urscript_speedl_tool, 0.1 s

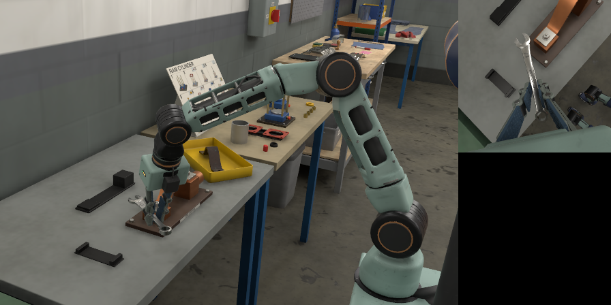R -141 599 1067, -17 94 30, 85 -1 52, 16. Base. Camera 704, 2 37 93, 100 -7 0

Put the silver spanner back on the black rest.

speedl(in_tool([0.032, -0.151, 0.043, 0.25, -0.05, -0.67]), a=5)
rq_move(254)
set_base([0.000, 0.000, 0.00])
